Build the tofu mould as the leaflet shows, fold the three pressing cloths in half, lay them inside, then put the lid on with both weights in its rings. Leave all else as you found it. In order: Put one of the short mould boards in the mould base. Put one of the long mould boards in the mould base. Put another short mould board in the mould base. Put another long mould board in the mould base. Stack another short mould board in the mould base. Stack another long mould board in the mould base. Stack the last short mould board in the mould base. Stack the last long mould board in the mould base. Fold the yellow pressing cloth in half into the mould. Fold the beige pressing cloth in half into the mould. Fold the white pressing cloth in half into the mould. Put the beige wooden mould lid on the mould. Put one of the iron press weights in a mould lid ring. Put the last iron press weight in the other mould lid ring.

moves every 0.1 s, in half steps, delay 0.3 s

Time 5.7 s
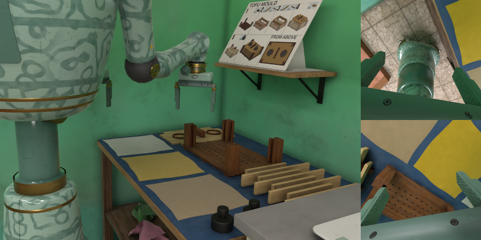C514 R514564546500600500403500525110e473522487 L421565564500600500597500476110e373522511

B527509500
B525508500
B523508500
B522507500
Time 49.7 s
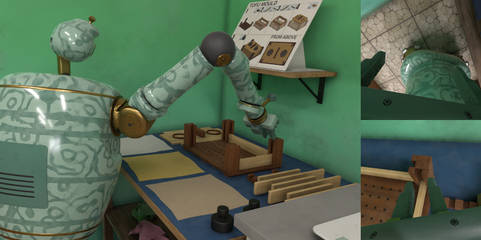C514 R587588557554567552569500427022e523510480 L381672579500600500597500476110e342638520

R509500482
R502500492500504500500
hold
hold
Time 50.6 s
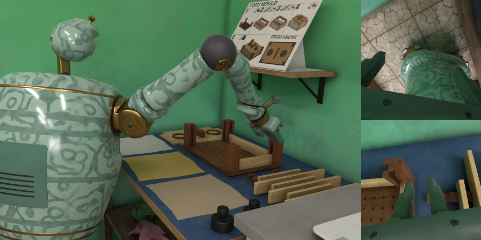C514 R590588549562567542556500417022e523511476 L381672579499600500597501476110e342638520

R499498502e516558461
Re516562465
R499500502e516562470
R499500502e515562474
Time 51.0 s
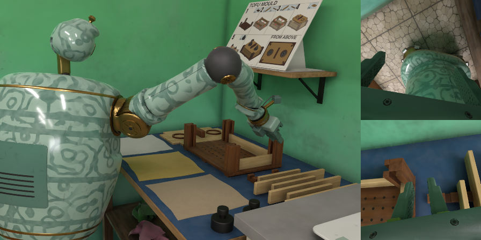C514 R590588549562567542556500417022e526520469 L381672579500600500597500476110e342638520

R499500502500498500500e510548483
Re505526491
hold
hold
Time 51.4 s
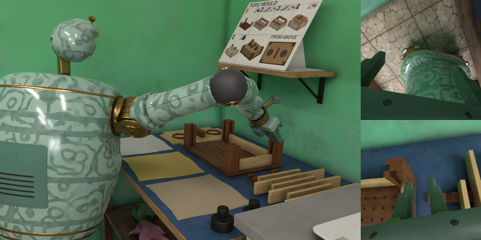C514 R590588549562567541555500417022e529533462 L381672578500600500597500476110e343638520

R501502487496504507500
R502506473493506512500
R504512458489508519500
R504514446486510524500
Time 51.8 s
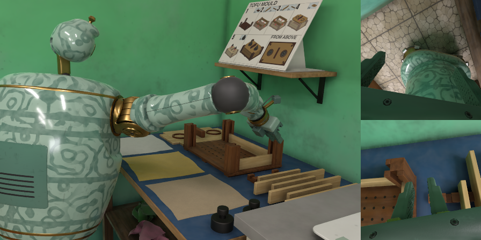C514 R590589549562567542556500417022e529536461 L381672579500600500597500476110e343638520

R505516440484510527500
R504516439484510527500
R504522442484510527500
R503530448485510526500
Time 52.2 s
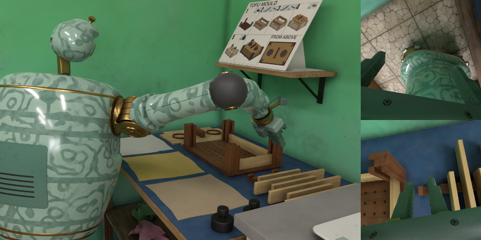C514 R591591541555577533551501414022e528533461 L381672579500600500597500476110e343638520

R499536462489508519500
R498534476493504512500
R498522487496502507500
hold
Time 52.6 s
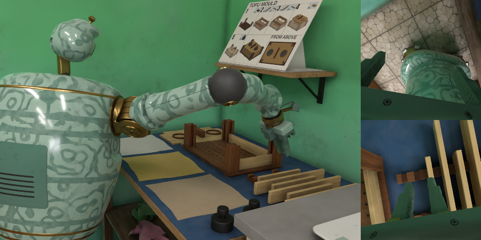C514 R592597529539590520545500410022e528531462 L381672579500600500597500476110e343638520

hold
hold
R501508498
R501518498
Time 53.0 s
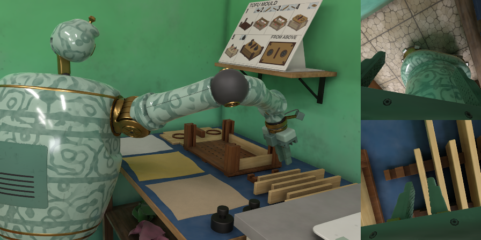C514 R592601527535592517543500410022e529532463 L381672579499600500597501476110e343638520

R501530498502500501500
R501538498
R501542498
R501542498
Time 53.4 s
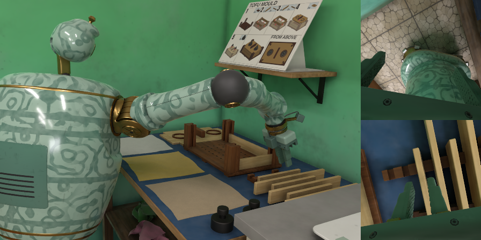C514 R592604526535592517543500410022e529532463 L381672579500600500597500476110e343638520

R498534499
R498524499
R498512499
hold
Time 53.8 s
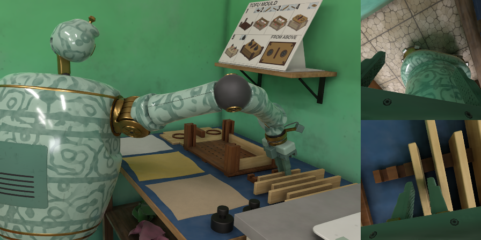C514 R592613526535592518543501410022e531536464 L381672579500600500597501476110e343638520

hold
R500498500500500500478
hold
hold
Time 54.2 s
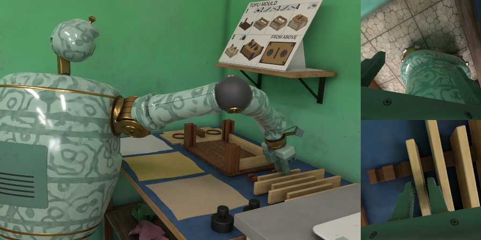C514 R592615526535592518543501410022e532536464 L381672579500600500597500476110e343638520

hold
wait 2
R500480500e495500492
R499458502
R494434510
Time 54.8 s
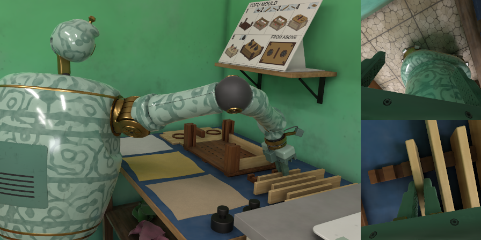C514 R592615526535592518543501410011e532536464 L381672579500600500597501476110e343638520

R487420525
R479420543499502502500
R473426556
R471434564501500503500
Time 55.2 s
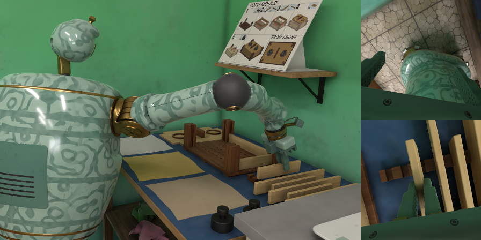C514 R591603529535592518543501410011e530533464 L381672578500600500597501476110e343638520

R468438569501500503500
R466456577
R463476585
R461492589
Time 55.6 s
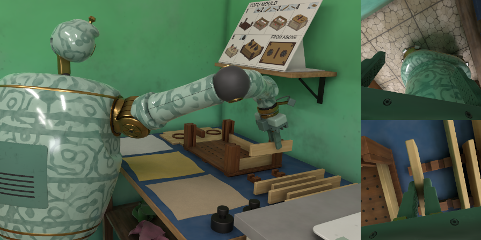C514 R586590540534593517543501410011e531530468 L381672579499600500597501476110e343638520

R458498589
R458498589
R458498589
R459498588
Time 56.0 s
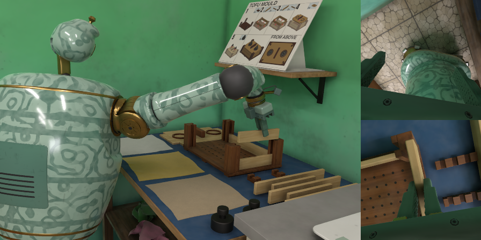C514 R578586557533593517542501409011e535530478 L381672579499600500597501476110e343638520

R459498588501500498500
R458496589
R457496591
R457496591
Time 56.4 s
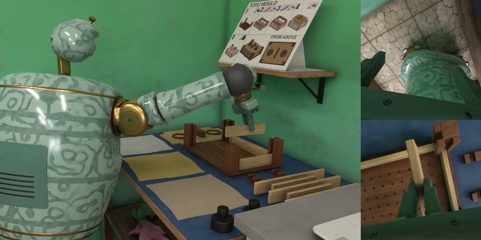C514 R569586576533593516542501409011e539531493 L381672579499600500597501476110e343638520

R457496591
R457496591
R457498591
R459496592
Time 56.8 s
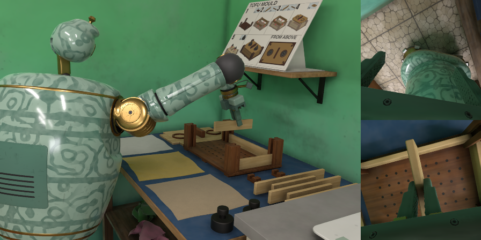C514 R560586594533593516542501409011e536524512 L381672579499600500597501476110e343638520

R458496594
R456496593e464520583
R457496588502498497500e471536576
R462498571e478538561
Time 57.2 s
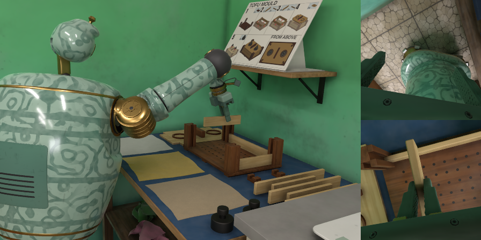C514 R550586616532593516542501409011e526522536 L381672579499600500597501476110e343638520

R471500553504496498500e482526543
R484498527e490512520
hold
hold
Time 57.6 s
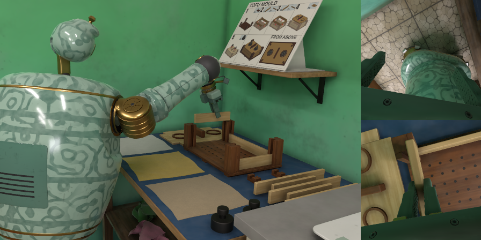C514 R542587630533593517543501410011e522528547 L381672579499600500597501476110e342638520

hold
R498502499
R498506499498500499500
R498508499
R498508499
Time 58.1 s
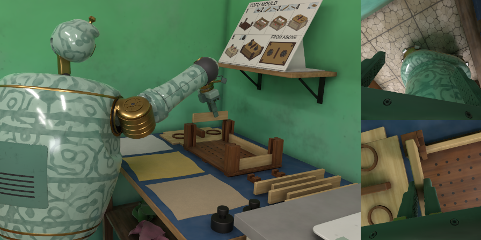C514 R541586632533593518544502410011e521530549 L381672579500600500597500476110e343638520

R499508497
R499508497
R501510498
R500510500
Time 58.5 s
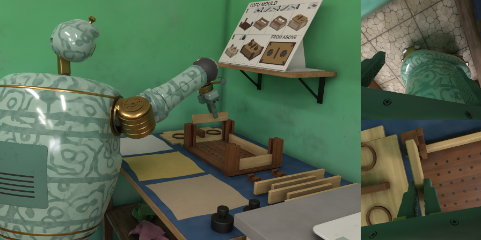C514 R541588632533593518544501410011e521530550 L381672579500600500597500476110e343638520

hold
R498500499
hold
hold
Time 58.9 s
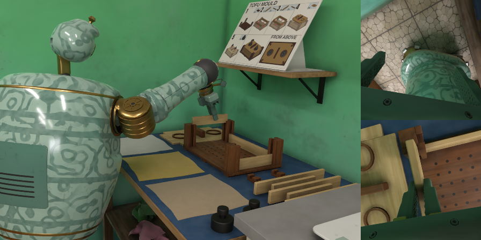C514 R541591632533593518544501410011e521531550 L381672579500600500597501476110e343638520

R501504498
R501510498502500501500
R501518498
R498522499
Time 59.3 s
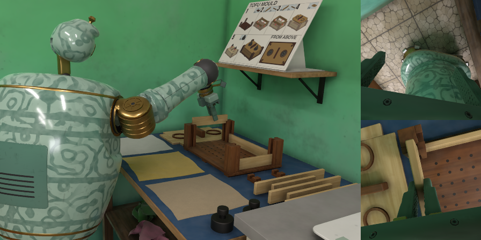C514 R541591632533593518544501410011e521531550 L381672579500600500597500476110e343638520

R498530499
R500534500
R501536498
R501536498
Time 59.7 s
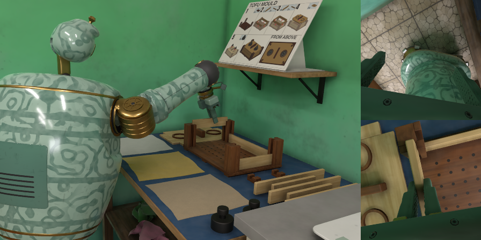C514 R541594632533593518544502410011e522533550 L381672579500600500597500476110e343638520

R500538500
R500538500
R500538500
R501534498e507522500
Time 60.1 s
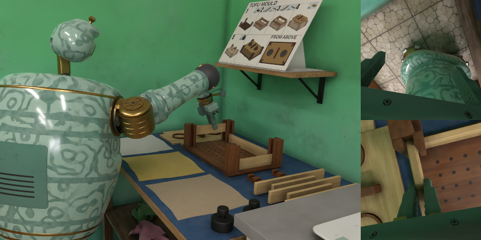C514 R541602632533593518544502410011e523536551 L381672579500600500597500476110e343638520

R501526498
R500516500
R500510500
R500508500
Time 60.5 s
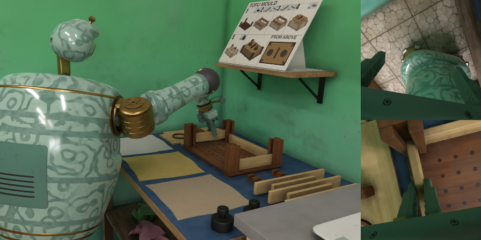C514 R541610632533593518544502410011e524540552 L381672579500600500597500476110e343638520

hold
hold
hold
R500500500500500500512
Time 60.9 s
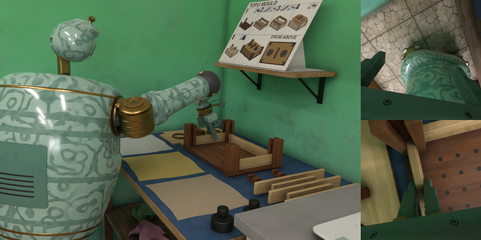C514 R541613632533593518544502410011e524542552 L381672579500600500597500476110e342638520

hold
hold
hold
hold
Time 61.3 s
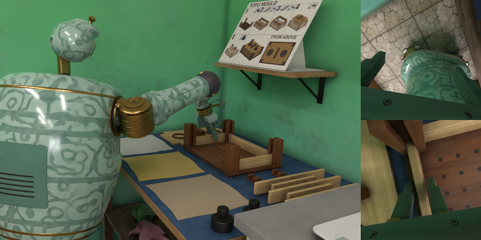C514 R541613632533593518544502410023e524542552 L381672579500600500597501476110e342638520

hold
R499478497
R500454496
R507436481
R515434463
R531448437
R542468418e546482418
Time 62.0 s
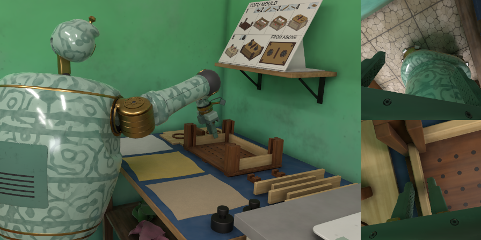C514 R541607631533593518544502410023e524538550 L381672579500600500597500476110e342638520

R546488407501500498500
R547496405499500497500
R547498405499500497500
R547498405499500497500
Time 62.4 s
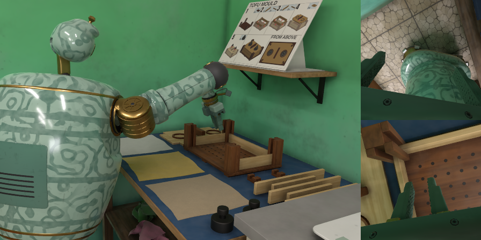C514 R547598620533592519544502410023e530533539 L381672579500600500597500476110e342638520

R550500404499500497500
R550500404499500497500e529542401
R547500405499502497500
R547500405499502497500
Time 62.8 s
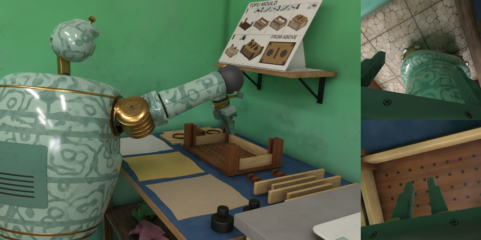C514 R558598598536591520544502410023e540535513 L381672579500600500597500476110e343638520

R549500406499500495500
R548500412
R536500431499500497500e495650457
R526502448
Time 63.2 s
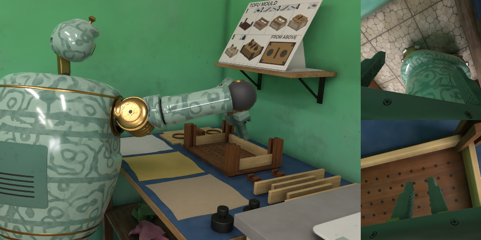C514 R569597578538591520544501410023e544551493 L381672579500600500597500476110e342638520

R516500465
hold
hold
R501500498
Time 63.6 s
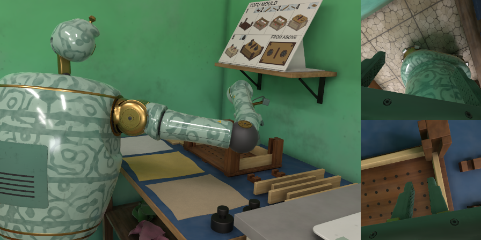C514 R576598566539590520544501410023e543572487 L381672579499600500597501476110e342638520

hold
hold
R501500498
hold
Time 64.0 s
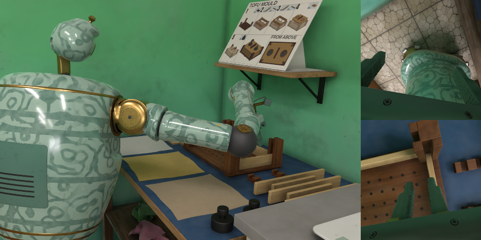C514 R577598564539590519544500410023e543573486 L381672579499600500597501476110e342638521

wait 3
R497496505499496497500
R494490515499492495500
R490484524498486492500
R488480532497482489500
R483478536498478487500
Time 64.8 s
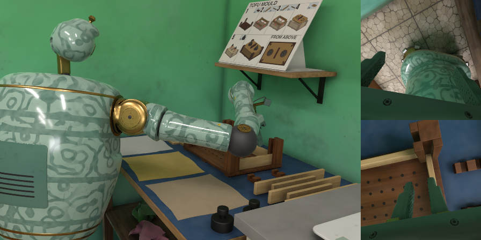C514 R576597565540589520546499411023e543572487 L381672579499600500597501476110e342638521

R481474535497476486500
R485474529495476485500
R490476517493478484500e497432501 Le502500501
R495478504494480487500e491422488
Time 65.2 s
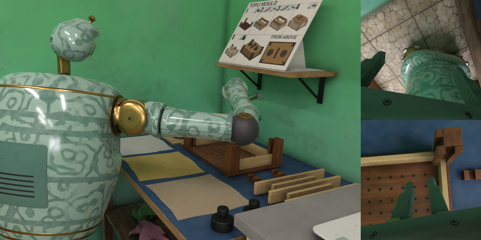C514 R573593572545586524558492419023e545562489 L381672579499600500597501476110e342638521

R505478484494486490500e483414474
R513484466495492492500e477420468
R522486448496498495500e469422458
R526488429498504499500e462426447
